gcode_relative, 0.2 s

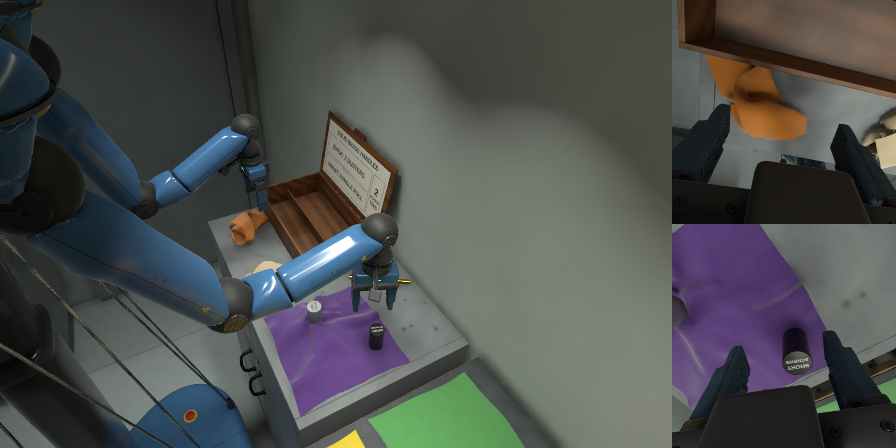R 574 -227 107, -1 0 -100, 90 -43 -1, 69. L 482 257 137, 0 0 -100, 0 -100 0, 94. Base. Camera 189 -724 880, 38 66 -65, 87 -50 0

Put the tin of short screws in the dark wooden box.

T1 G91 G1 X-2.3 Y-13.2 Z-3.4 A0.1 B0.0 C7.3 S69.0
